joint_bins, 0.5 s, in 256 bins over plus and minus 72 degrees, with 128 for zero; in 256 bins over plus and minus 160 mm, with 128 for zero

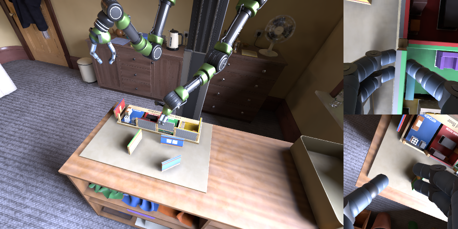R joints 21 17 124 -22 -105 -158, 490 -423 453, 0 0 -100, -56 83 0, 30, tips 0 -24 146, 12 23 146, -12 23 147. L joints -29 28 48 30 -102 23, 488 -108 130, 6 -29 -95, -100 -1 -6, 7, tips 0 13 145, 12 -12 146, -12 -11 146. Torso joints 820. Base. Camera 1152 89 825, -72 -15 -68, -28 96 8

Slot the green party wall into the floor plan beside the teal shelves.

128 128 128 128 128 128 59 128 128 128 128 128 128 128 128 128 128 134 111 127 137 123 0 128 128 128 128 128 128 128 128 128 128 128 128 128
